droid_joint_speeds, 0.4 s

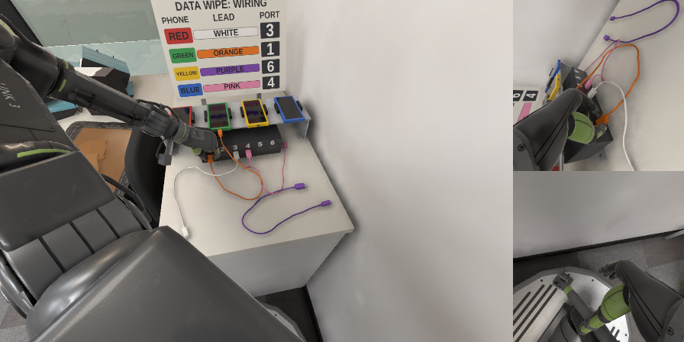R joints -17 3 -2 25 27 0 65, 43 -219 411, 13 58 -81, 9 -82 -57, 96, tips 15 -12 123, 21 106 124, 4 106 125, -13 107 122, -28 104 102. L joints -15 115 -33 108 14 11 52, 377 465 925, 19 20 -96, -72 69 0, 2, tips 16 -37 123, 17 -63 124, 7 -45 62, -10 -43 56, -22 -42 51. Torso joints 470. Base. Head 37 50. Camera 80 45 1434, 52 38 -77, 60 -80 0

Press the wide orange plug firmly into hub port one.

[0.00, 0.00, 0.00, 0.00, 0.00, 0.00, 0.00, 0.00, 0.000, 0.000, 0.000, 0.000, 0.000, 0.000, 0.000, 0.000, 0.000, 0.000, 0.000, 0.000, 0.000, 0.000, 0.000, -0.02, 0.00, 0.01, -0.03, 0.00, 0.02, 0.00, 1.00, 0.000, 0.000, 0.000, 0.000, 0.000, 0.000, 0.000, 0.000, 0.000, 0.000, 0.000, 0.000, 0.000, 0.000, 0.000, 0.000, 0.000, 0.000, 0.000, 0.00, 0.00]
